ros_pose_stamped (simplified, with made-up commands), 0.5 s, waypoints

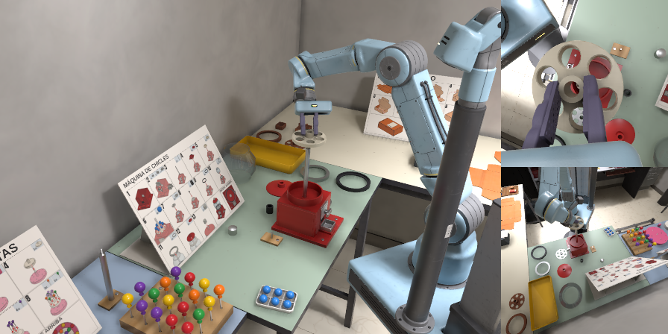R 440 229 333, -60 24 -77, 38 92 -1, 24. Base. Camera -616 843 918, 80 -33 -50, -38 -92 0
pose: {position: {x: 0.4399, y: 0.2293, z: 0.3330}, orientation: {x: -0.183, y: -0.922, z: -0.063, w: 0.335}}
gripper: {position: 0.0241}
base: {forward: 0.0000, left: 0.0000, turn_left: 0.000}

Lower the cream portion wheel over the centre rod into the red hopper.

pose: {position: {x: 0.4392, y: 0.2303, z: 0.1997}, orientation: {x: -0.184, y: -0.920, z: -0.062, w: 0.339}}
gripper: {position: 0.0000}
